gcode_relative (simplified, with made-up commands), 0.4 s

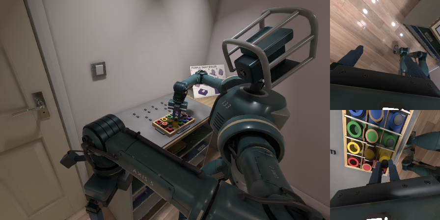R 342 -180 103, 0 0 -100, -100 -2 0, 18. L 375 450 246, 0 0 -100, 0 -100 0, 110. Base. Camera 221 643 650, 20 -84 -51, -96 -28 8

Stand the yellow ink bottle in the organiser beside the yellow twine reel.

T1 G91 G1 X0.0 Y0.0 Z-21.5 A0.0 B0.0 C0.0 S0.0
